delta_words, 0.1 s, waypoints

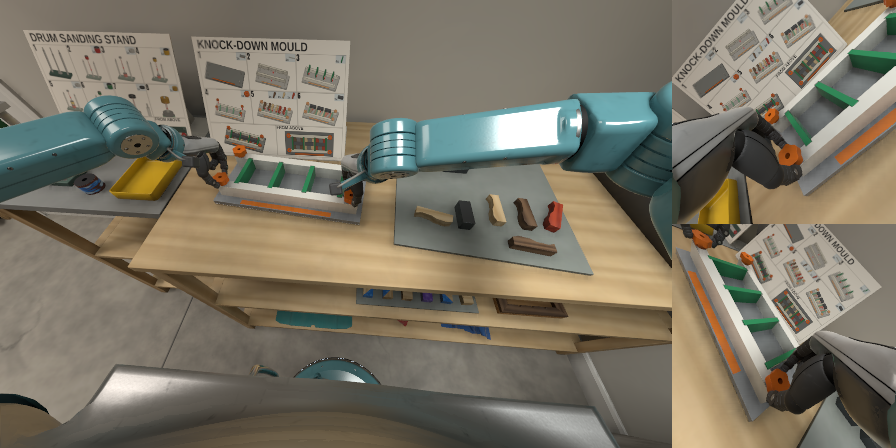R 36 394 355, -1 100 -1, -27 1 96, 17, tips 14 24 124, 16 68 125, 7 44 72. L -291 395 415, 0 100 0, -19 -1 -98, 16, tips 16 -25 124, 15 -69 125, 6 -44 72. Base. Camera 1291, 0 82 57, 100 0 0

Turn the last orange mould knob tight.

R left 1 up 1 away 1 cw 30 close 16t505537485i505466485m500500496 L up 1 cw 29 close 15t502471489i505529489m500500496 B500500500
